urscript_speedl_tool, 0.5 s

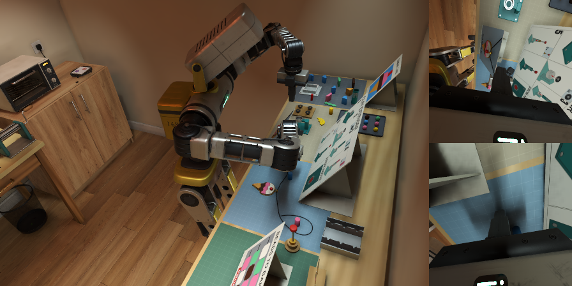R 194 967 965, 0 100 0, 88 0 -48, 0. L 228 711 1097, 0 100 0, 88 0 -47, 0. Base. Camera 982, -8 64 77, 99 12 0

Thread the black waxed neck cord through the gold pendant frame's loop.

speedl(in_tool([0.001, 0.000, 0.002, 0.00, 0.00, 0.01]), a=5) # right
rq_move(218) # right
speedl(in_tool([0.000, 0.000, 0.000, 0.00, 0.00, 0.00]), a=5) # left
rq_move(255) # left
set_base([0.000, 0.000, 0.000])
